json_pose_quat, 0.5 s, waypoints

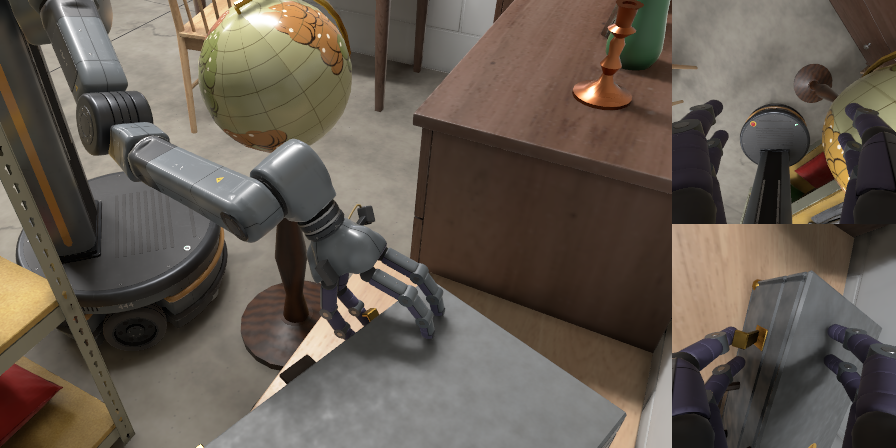R 493 -972 131, 44 -38 -82, 61 -54 58, 112, tips 22 -66 175, 22 65 176, -22 65 176, -22 -65 176. L 531 -63 279, 0 0 -100, 0 -100 0, 151, tips 22 88 176, 22 -88 176, -22 -88 176, -22 88 176. Camera 266 -1499 808, 20 73 -65, 96 -27 -1
{"right": {"position": [0.493, -0.972, 0.131], "rotation": [0.275, 0.867, 0.395, 0.128], "gripper": 0.112, "thumb": [0.022, -0.066, 0.175], "index": [0.022, 0.065, 0.176], "middle": [-0.022, 0.065, 0.176], "ring": [-0.022, -0.065, 0.176]}, "left": {"position": [0.531, -0.063, 0.279], "rotation": [0.000, -1.000, 0.000, 0.000], "gripper": 0.151, "thumb": [0.022, 0.088, 0.176], "index": [0.022, -0.088, 0.176], "middle": [-0.022, -0.088, 0.176], "ring": [-0.022, 0.088, 0.176]}}

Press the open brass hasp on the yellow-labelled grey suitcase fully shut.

{"right": {"position": [0.491, -0.979, 0.132], "rotation": [0.183, 0.892, 0.405, 0.087], "gripper": 0.111, "thumb": [0.022, -0.065, 0.176]}}
